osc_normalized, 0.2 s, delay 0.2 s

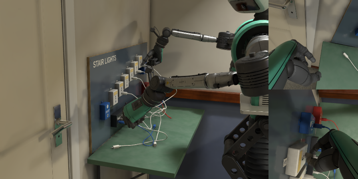R 600 -410 1111, 62 52 -59, -9 -70 -71, 0, tips 16 37 124, 16 59 126, 7 45 63, -10 43 56, -22 42 51. L 441 270 1000, 10 -60 -80, -88 -43 21, 14, tips 15 -26 125, 15 -67 125, 7 -43 74, -10 -40 66, -21 -39 59. Base. Camera 103 1349 1389, 29 -93 -23, -95 -30 1

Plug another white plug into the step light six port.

[-0.026, -0.017, 0.035, 0.000, 0.000, 0.000, 0.92, 0.002, -0.011, 0.001, 0.005, 0.022, 0.002, 0.000, 0.000, 0.000, 0.000, 0.000, 0.000, 0.000, 0.000, 0.000, 0.000, 0.000, 0.000, 0.000, 0.000, 0.000, 0.70, 0.000, 0.000, 0.000, 0.000, 0.000, 0.000, 0.000, 0.000, 0.000, 0.000, 0.000, 0.000, 0.000, 0.000, 0.000, 0.000, 0.000, 0.000]
